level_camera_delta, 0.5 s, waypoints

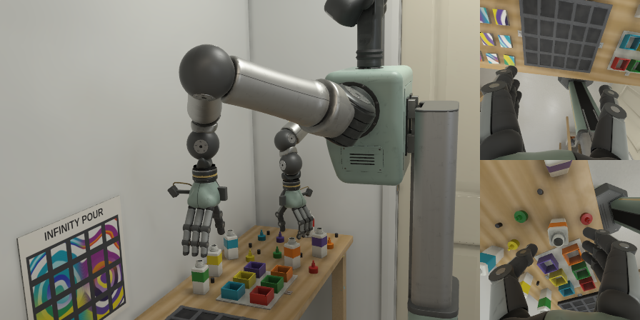R 156 619 1767, 1 100 0, 70 -1 -72, 73, tips 0 -47 145, 23 44 146, 0 44 146, -23 44 146. L -95 450 1244, 0 100 0, 37 0 93, 126, tips 0 76 145, 23 -74 147, 0 -74 147, -23 -74 147. Base. Camera 1575, -1 20 98, 100 4 0

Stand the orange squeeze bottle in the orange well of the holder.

R496551499500498500462t500519500i500482500m500482500r500482500 L500501501 B500500500
